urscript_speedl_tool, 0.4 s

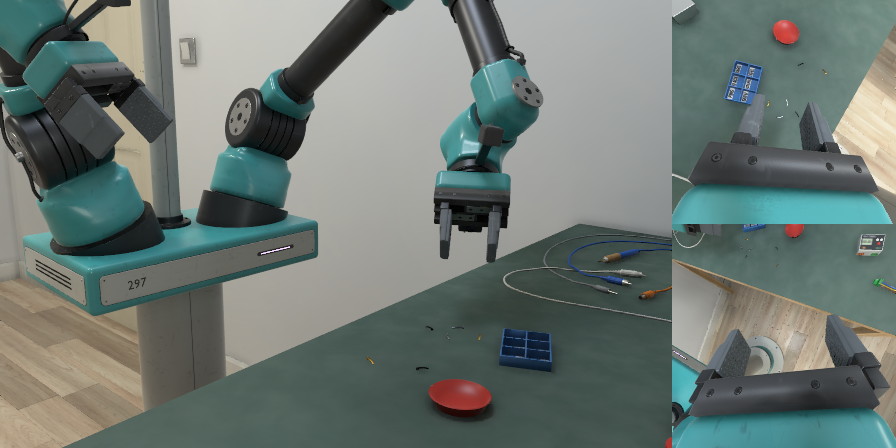R -216 57 671, 68 73 -11, -21 5 -98, 94. L 165 204 759, -19 61 -77, -97 -1 23, 46. Camera 311, 0 23 97, 100 0 0

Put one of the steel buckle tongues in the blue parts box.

speedl(in_tool([0.000, 0.000, 0.000, 0.00, 0.00, 0.00]), a=5) # right
rq_move(0) # right
speedl(in_tool([-0.036, 0.029, 0.123, -0.07, 0.03, 0.06]), a=5) # left
rq_move(131) # left
